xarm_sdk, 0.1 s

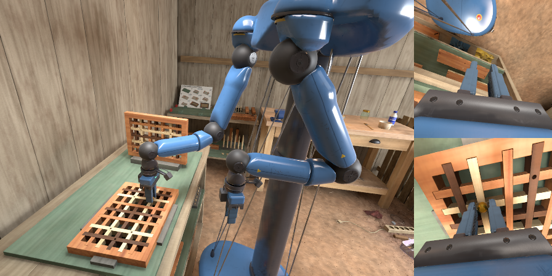R 485 4 881, 0 0 -100, 27 96 0, 25. L 183 198 942, 0 0 -100, 0 100 0, 24. Base. Camera 361 742 1472, -13 -91 -38, -99 11 6
right.set_servo_cartesian([485.5, 4.1, 880.8, -180.0, 0.1, 164.5])
right.set_gripper_position(222)
left.set_servo_cartesian([182.9, 197.9, 942.0, -179.8, 0.1, 180.0])
left.set_gripper_position(216)
base.move(0.0, 0.0, 0.0)

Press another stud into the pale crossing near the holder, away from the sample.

right.set_servo_cartesian([486.1, -0.1, 904.7, -180.2, 1.2, 164.7])
left.set_servo_cartesian([182.9, 198.0, 942.1, -179.8, 0.1, 180.0])
base.move(-0.1, -0.2, 0.0)
